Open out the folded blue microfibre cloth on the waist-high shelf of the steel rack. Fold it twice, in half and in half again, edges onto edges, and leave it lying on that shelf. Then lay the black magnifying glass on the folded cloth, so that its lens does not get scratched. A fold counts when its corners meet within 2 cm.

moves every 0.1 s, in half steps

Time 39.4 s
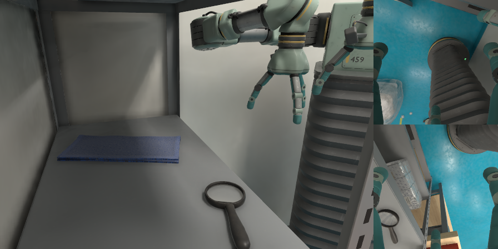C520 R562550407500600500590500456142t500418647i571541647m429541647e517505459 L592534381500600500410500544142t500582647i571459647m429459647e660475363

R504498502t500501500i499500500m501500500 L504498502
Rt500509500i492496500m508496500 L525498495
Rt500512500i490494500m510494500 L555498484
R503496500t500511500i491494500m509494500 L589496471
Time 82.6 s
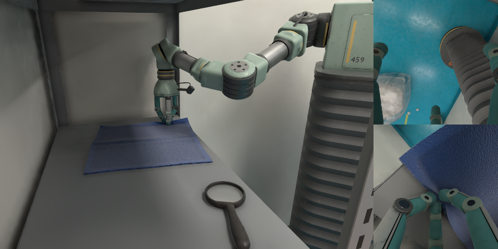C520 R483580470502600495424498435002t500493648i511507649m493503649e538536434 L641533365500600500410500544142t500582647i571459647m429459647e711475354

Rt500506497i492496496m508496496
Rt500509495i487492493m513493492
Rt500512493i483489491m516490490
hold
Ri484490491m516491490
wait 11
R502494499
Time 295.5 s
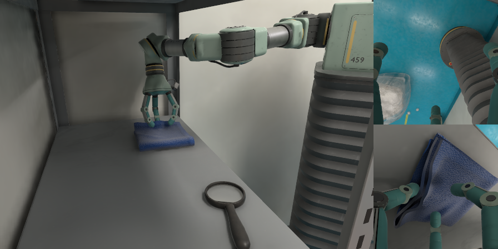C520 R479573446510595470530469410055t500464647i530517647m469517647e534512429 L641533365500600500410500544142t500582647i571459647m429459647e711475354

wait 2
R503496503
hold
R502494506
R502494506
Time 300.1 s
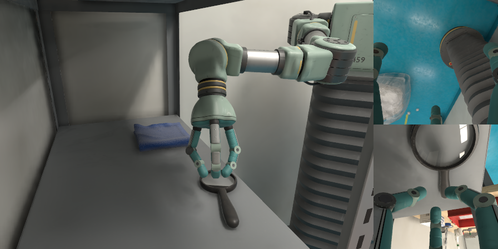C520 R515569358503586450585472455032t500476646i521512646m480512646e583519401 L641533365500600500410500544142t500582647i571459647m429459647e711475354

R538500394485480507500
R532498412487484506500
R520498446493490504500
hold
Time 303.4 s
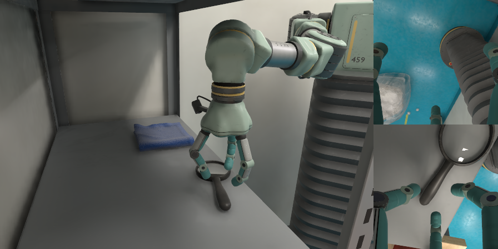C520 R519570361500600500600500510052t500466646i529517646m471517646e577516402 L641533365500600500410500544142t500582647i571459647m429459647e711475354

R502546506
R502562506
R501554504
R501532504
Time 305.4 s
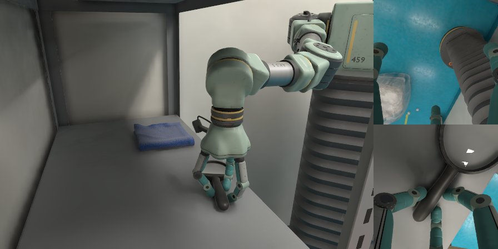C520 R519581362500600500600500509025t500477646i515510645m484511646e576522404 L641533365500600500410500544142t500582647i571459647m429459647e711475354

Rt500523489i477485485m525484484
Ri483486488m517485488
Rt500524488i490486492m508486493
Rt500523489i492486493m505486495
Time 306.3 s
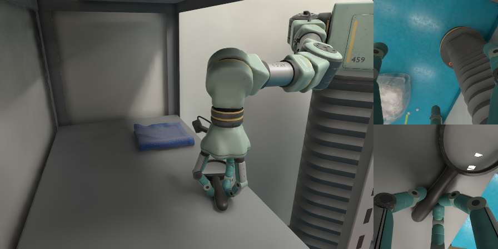C520 R519581362500600500600500509014t500476646i507508642m493509642e576522404 L641533365500600500410500544142t500582647i571459647m429459647e711475354

Rt500524488i495483493m502484495
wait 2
Ri496483493m500484495
R500488506501500502500
R499470508506500500500t500525487i498482493m499484496
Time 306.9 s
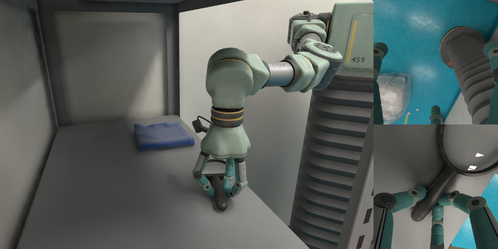C520 R519581362500600500600500509014t500476646i508507642m493508642e576522404 L641533365500600500410500544142t500582647i571459647m429459647e711475354

R496454514511500501500
R491446521517500501500i498482494m498484497
R485444529520500502500
R479446537523500502500
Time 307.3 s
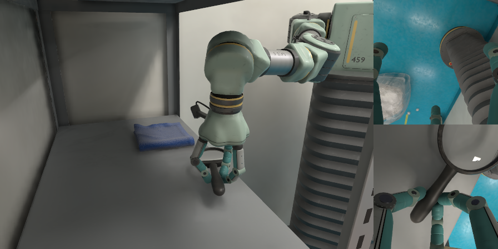C520 R517573365499600509600500509014t500475647i508507643m493507642e573517404 L641533365500600500410500544142t500582647i571459647m429459647e711475354

R477448541523500502500
R477452541523500502500
R482462534517500501500
R491476521
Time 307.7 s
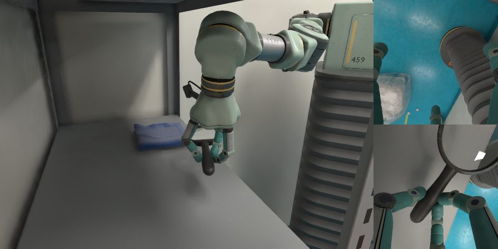C520 R513564371498597522600500508014t500475647i508507643m493507642e567511405 L641533365500600500410500544142t500582647i571459647m429459647e711475354

R499490511506500500500t500527486i498483494m497485497
hold
hold
hold
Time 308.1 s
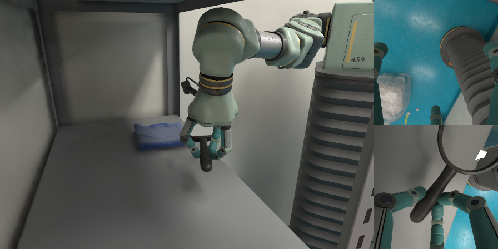C520 R512564372498597525600500509014t500475647i508507643m493507642e565510406 L641533365500600500410500544142t500582647i571459647m429459647e711475354

R488496532
R471496559
R454496587
R447496598499498498500
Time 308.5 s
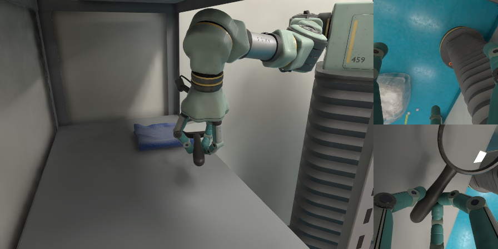C520 R508564379498597524600500508014t500475647i508507643m493507642e567513406 L641533364500600500410500544142t500582647i571459647m429459647e711475354

R441496603
R440496605
R440496605502498499500
R440496605
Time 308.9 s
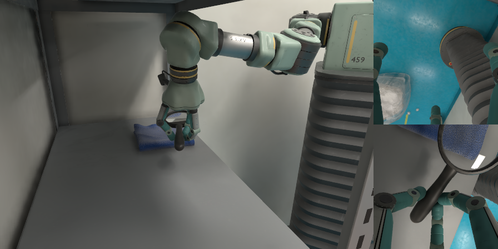C520 R497563397499597523600499509014t500475647i508507643m493507642e564514407 L641533365500600500410500544142t500582647i571459647m429459647e711475354

R443498602
R445504595497500500500
R462522569490500501500
R480540541482500500500
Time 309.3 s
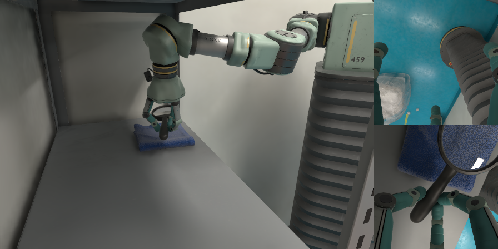C520 R486565414499598521600498510014t500475647i508507643m493507642e556515411 L641533365500600500410500544142t500582647i571459647m429459647e711475354

R496548517479500500500
R501546507476500500500e500522506
R503536503476500500500
R503526503477500501500
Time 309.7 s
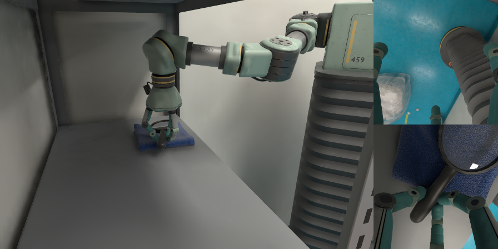C520 R486574415500600507599499510014t500475647i508507643m493507642e556519412 L641533365500600500410500544142t500582647i571459647m429459647e711475354

R503512503484500500500t500525489i484489488m514489489
hold
hold
hold
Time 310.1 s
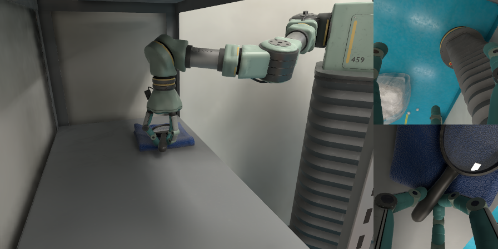C520 R486576415500600500599500510014t500477647i506509642m494509642e556520412 L641533365500600500410500544142t500582647i571459647m429459647e711475355

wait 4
R503498500
hold
hold
hold
Ri485488489m514488490
Rt500516493i493492494m506493495
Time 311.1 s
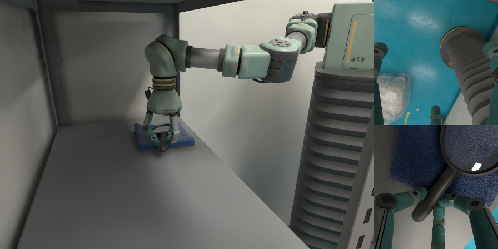C520 R486576415500600500599500510014t500477647i506509642m494509642e556520412 L641533365500600500410500544142t500582647i571459647m429459647e711475354

Rt500501498i509502501m490502502
Rt500490500i521509504m479509505
Rt500488500i523509504m477509505
Rt500489500i519506503m480506503
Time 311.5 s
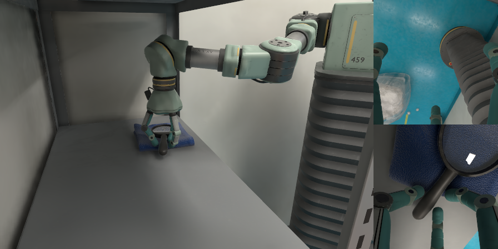C520 R486576415500600500599500510041t500469646i522516646m478516646e556520412 L641533365500600500410500544142t500582647i571459647m429459647e711475355

Rt500496500i508502501m492501501
Rm498499500
R503498503i499499500
Rt500504499i494496498m506496498
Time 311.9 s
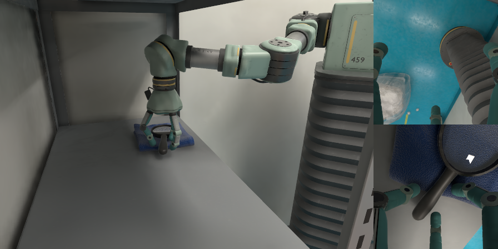C520 R486576415500600500599500510052t500466646i529517646m470517647e556520412 L641533365500600500410500544142t500582647i571459647m429459647e711475354

Rt500507498i490494497m510494497
R501496502
R501494502t500503500i496498500
Ri500500501m501500501
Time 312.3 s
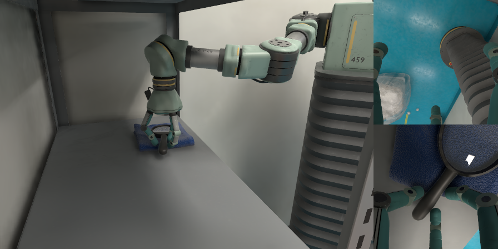C520 R486576415500600500599500510035t500472645i521512644m479512644e556520412 L641533365500600500410500544142t500582647i571459647m429459647e711475354

R503492503m499501501
R503492503t500500501i501501501m498501502
R503486503i502501501
R503464503
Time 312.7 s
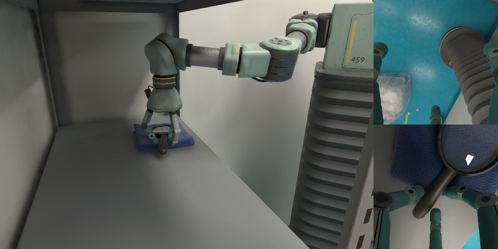C520 R486575415500600500599500510038t500472646i522513646m477513646e556519412 L641533365500600500410500544142t500582647i571459647m429459647e711475354

R507442508500502500500t500494501i507504501m493504501
R523442539500510500500
R543458571500520500500
R556480599500526500500
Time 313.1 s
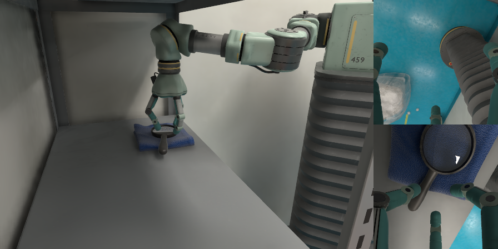C520 R490566423500600500600500502051t500466647i528517646m471516647e558513410 L641533365500600500410500544142t500582647i571459647m429459647e711475354

R561490608500530500500
R562496613500530500500
R562496613502530499500
R562496613502530499500
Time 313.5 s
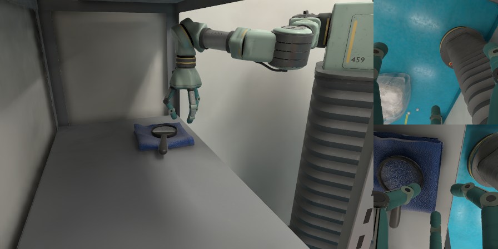C520 R501566443499600500599501484051t500466647i529517646m471517647e561512408 L641533365500600500410500544142t500582647i571459647m429459647e711475354

R561496611502530499500
R556496602500528500500
R547498586502524499500
R530498553
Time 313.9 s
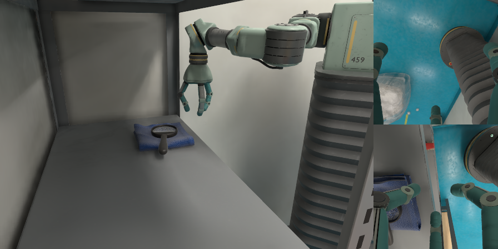C520 R510566460499600500595500467051t500466647i529517646m471517647e559511409 L641533365500600500410500544142t500582647i571459647m429459647e711475354

R514498525502506499500
hold
hold
hold
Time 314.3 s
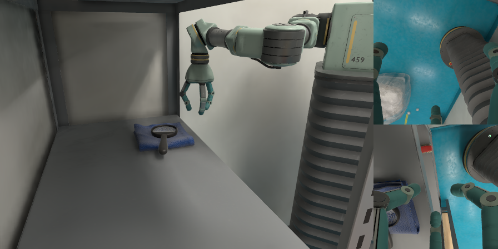C520 R511566461500600500594500466051t500466647i529517646m471517647e558510410 L641533365500600500410500544142t500582647i571459647m429459647e711475354

hold
hold
hold
hold
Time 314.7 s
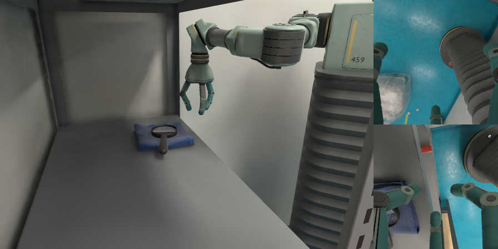C520 R511566462500600500594500466051t500466647i529517646m471517647e558510410 L641533365500600500410500544142t500582647i571459647m429459647e711475354

hold
hold
hold
hold
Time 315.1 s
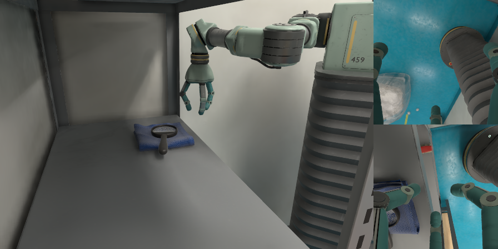C520 R511566462500600500594500466051t500466647i529517646m471517647e558510410 L641533365500600500410500544142t500582647i571459647m429459647e711475354

done
